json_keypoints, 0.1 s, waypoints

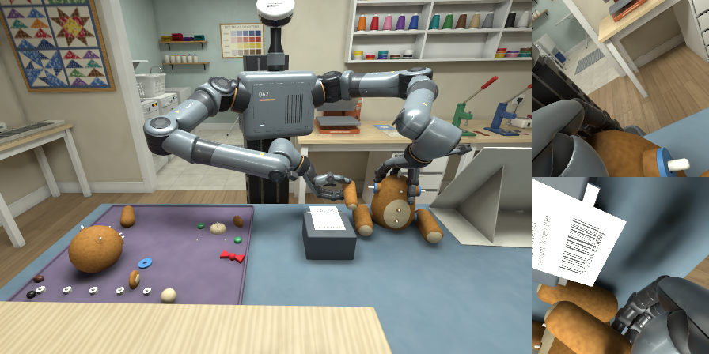R 450 104 113, 41 91 0, -29 13 -95, 32, tips 18 21 123, 26 70 125, 6 69 125, -14 43 56. L 508 246 112, -2 4 -100, 100 -3 -2, 95, tips 11 10 122, 28 -99 125, 6 -103 125, -17 -98 121. Base. Camera 1068 -290 469, -88 21 -42, 24 97 -2
{"right": {"points": [401.0, -5.4, 112.5, 457.9, 100.6, 137.3, 442.7, 107.5, 88.2], "thumb": [17.9, 21.4, 123.3], "index": [25.7, 70.4, 124.6], "middle": [5.6, 69.1, 124.6], "ring": [-13.6, 42.8, 56.2]}, "left": {"points": [509.6, 240.4, 231.5, 565.0, 243.7, 110.6, 450.3, 247.5, 112.6], "thumb": [10.6, 10.4, 121.9], "index": [28.3, -98.6, 125.3], "middle": [5.6, -103.2, 124.8], "ring": [-17.1, -97.7, 121.4]}, "base": [0.0, 0.0, 0.000]}

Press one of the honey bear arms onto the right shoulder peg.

{"right": {"points": [401.4, 0.6, 99.5, 456.3, 107.5, 117.0, 445.6, 112.3, 82.0], "thumb": [24.2, 68.3, 101.7], "index": [23.6, 45.2, 115.6], "middle": [5.6, 45.7, 114.2], "ring": [-13.3, 41.7, 57.3]}, "left": {"points": [507.5, 240.3, 233.0, 557.1, 244.2, 112.9, 457.1, 246.4, 113.3], "thumb": [15.4, -41.6, 122.2], "index": [24.4, -62.7, 125.1], "middle": [5.6, -85.2, 124.8], "ring": [-14.2, -90.4, 122.0]}, "base": [0.1, 0.0, -0.001]}
